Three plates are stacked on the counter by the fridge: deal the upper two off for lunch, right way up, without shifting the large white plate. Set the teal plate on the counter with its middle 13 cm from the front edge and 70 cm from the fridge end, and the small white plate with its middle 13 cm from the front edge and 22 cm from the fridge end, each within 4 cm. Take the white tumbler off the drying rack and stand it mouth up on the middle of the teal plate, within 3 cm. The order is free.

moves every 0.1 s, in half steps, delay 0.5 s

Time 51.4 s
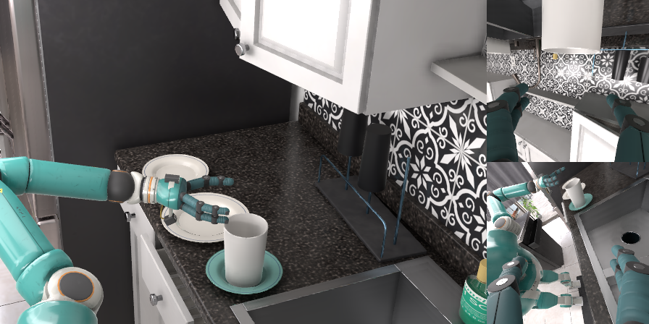C530 R547717459455552572588541524126t500425646i512574647m488574647e540733369 L499719589600505492508499600119t500568646i512433647m488432647e377694561

done
